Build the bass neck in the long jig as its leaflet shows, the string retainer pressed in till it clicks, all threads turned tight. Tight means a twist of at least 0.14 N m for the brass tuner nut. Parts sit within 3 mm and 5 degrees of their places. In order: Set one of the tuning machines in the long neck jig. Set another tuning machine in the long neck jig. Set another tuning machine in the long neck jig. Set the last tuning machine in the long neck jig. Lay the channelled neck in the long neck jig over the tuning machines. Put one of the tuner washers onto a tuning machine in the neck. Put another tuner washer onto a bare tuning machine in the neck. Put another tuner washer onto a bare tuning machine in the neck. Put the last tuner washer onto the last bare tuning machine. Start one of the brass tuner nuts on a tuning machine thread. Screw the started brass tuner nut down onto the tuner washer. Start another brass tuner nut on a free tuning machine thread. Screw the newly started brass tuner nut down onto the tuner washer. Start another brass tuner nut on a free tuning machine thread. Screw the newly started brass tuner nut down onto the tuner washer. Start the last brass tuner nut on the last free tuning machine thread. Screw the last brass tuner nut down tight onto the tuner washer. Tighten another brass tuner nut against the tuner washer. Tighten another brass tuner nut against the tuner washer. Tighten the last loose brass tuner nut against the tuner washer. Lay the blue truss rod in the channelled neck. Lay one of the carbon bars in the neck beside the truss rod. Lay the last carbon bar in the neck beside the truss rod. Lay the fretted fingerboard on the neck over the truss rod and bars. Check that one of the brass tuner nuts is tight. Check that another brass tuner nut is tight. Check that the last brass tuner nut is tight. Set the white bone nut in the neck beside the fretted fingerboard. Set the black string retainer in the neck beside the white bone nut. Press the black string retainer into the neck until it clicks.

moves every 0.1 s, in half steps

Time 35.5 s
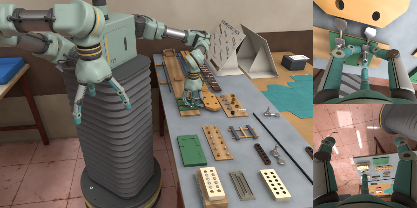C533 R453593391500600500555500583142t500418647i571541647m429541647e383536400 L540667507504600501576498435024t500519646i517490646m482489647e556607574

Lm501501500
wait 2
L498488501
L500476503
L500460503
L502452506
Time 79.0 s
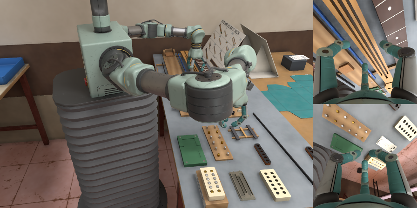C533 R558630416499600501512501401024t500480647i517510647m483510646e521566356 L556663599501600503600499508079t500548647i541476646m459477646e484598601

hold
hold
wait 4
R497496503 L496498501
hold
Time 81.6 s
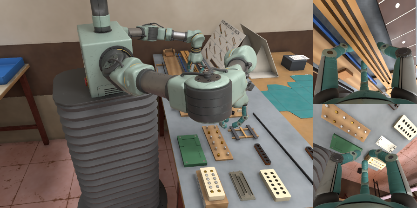C533 R558630416500600501512501401024t500480647i517510647m483510646e521566355 L555671599500600500600500508052t500540646i524480644m476481644e485602600

Lt500460481i463527475m536526475
Lt500454477i474528480m526527480
Lt500457481i492525492m509525492
Lt500460483i501523498m500524497
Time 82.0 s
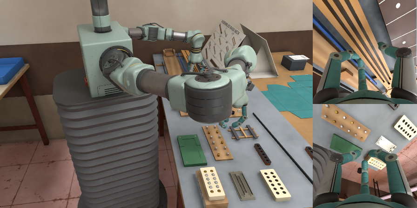C533 R558630416500600501512501401024t500480647i517510647m483510646e521566355 L555671599500600500600500508036t500541647i507483639m493483639e485602600

Lt500464486i506523499m495523498
Lt500468489i511522500m490522500
Lt500471491i515519501m486519501
Lt500474493i516515502m485516502
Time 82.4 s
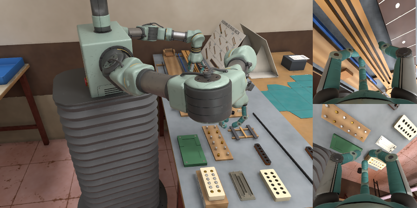C533 R558630416500600501512501401024t500480647i517510647m483510646e521566355 L555671599500600500600500508038t500542647i511484642m489484641e485602600

L499492498t500477494i515512502m485512502
L497484500t500475493i510514500m490514500
L497474500t500470490i503519496m497520496
L497464500t500460483i495523492m505523492
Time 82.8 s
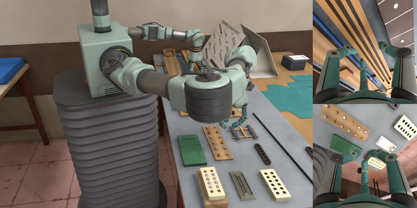C533 R558630416500600501512501401024t500480647i517510647m483510646e521566355 L556669599500600500600500508046t500543647i519484644m481484644e485601600

L490456498t500462485i493524492m506524492
L476444497i493524491m506525491
L454438496499500498500i495524492m504525492
L429434496i496524492m503525492
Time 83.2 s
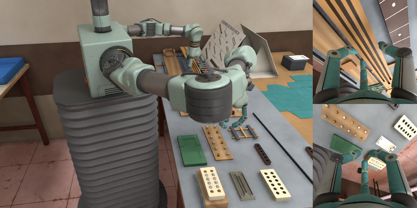C533 R558630416500600501512501401024t500480647i517510647m483510646e521566355 L551660598500600500600500508044t500543647i519484643m482485643e482597603

L407442491496500498500i497525492
L396448491
L390460490494500500500
L391474492t500460484i495526492m504526492
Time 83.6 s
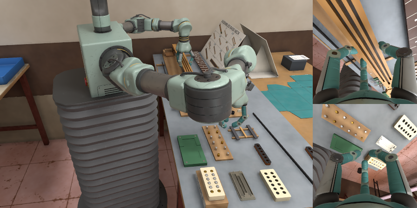C533 R557630416500600501512501401024t500480647i517510647m483510646e521566355 L536653597501600499600499508044t500543647i519485644m482485643e466593612

L410492492496500501500t500460485i476518484m523518484
L442512495i476518483m523518483
L473518497t500461485i479519484m521518484
Lt500466488i493518493m507518493
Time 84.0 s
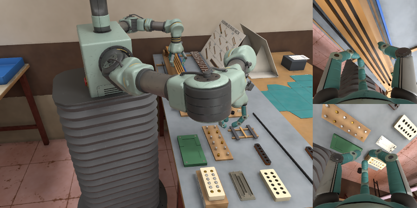C533 R557630416500600501512501401024t500480647i517510647m483510646e521566355 L524654597501600497600499508036t500541647i508483639m492483639e456594616

L497502497t500471491i499513498m501513498
Lt500474493i502511500m498511500
Lt500477493i504510500m496510500
Lt500480495i507508501m493508501
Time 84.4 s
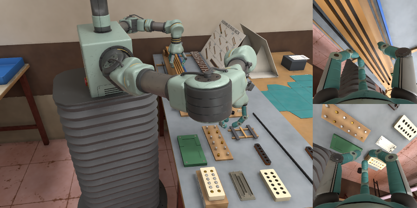C533 R558630416500600501512501401024t500480647i517510647m483510646e521566355 L524655596501600497600500508039t500541647i510482641m490482641e455594616

Lt500483496i509507502m491507502
Lt500484496i510506502m490507502
L497496500500498497500t500485497i506507501m494508501
L497498500503498495500t500482496i499509498m501510498
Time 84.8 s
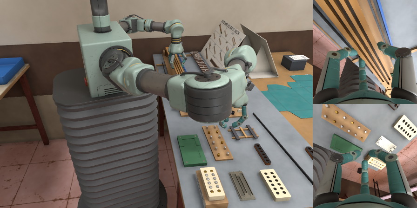C533 R558630416500600501512501401024t500480647i517510647m483510646e521566355 L524655596501600497600499509045t500541647i516481643m484481643e455594616

L496500498503498492500t500477494i491513494m509513494
L496500498503498492500t500476493i490513493m510513493
L495502497503498492500i491512494m509511494
L496504498502498493500t500477494i493510496m507510496
